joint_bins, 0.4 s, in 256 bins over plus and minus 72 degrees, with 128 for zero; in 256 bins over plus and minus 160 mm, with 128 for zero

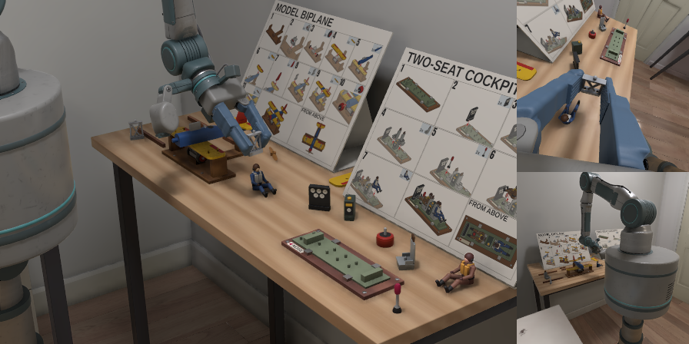R joints 10 59 116 -86 55 -6, 426 -277 123, -15 -81 -57, -98 18 1, 31. Torso joints 337. Base. Camera -704 -1334 726, 68 62 -39, 66 -75 -4

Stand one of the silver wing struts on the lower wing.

107 128 118 164 135 116 74 128 128 128 128
